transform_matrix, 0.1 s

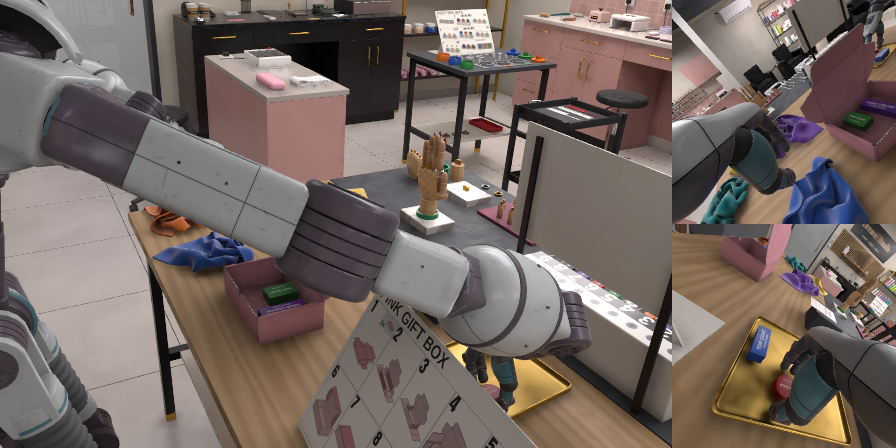R 711 -433 25, 3 0 -100, 10 99 0, 61, tips 21 17 153, 30 99 155, 6 99 154. L 428 278 183, 19 -6 -98, -93 30 -20, 31, tips 21 -32 153, 30 -83 154, 6 -83 154. Base. Camera 36 -1096 794, 42 80 -44, 89 -45 3
right matrix: -0.994 0.103 0.032 0.711 0.103 0.995 0.001 -0.433 -0.032 0.004 -0.999 0.025; gripper: 0.061; thumb: 0.021 0.017 0.153; index: 0.030 0.099 0.155; middle: 0.006 0.099 0.154
left matrix: -0.301 -0.934 0.193 0.428 -0.954 0.295 -0.057 0.278 -0.004 -0.201 -0.980 0.183; gripper: 0.031; thumb: 0.021 -0.032 0.153; index: 0.030 -0.083 0.154; middle: 0.006 -0.083 0.154
base: 0.000 0.000 0.000

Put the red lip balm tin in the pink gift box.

right gripper: 0.051; thumb: 0.021 0.024 0.153; index: 0.030 0.094 0.155; middle: 0.006 0.094 0.154
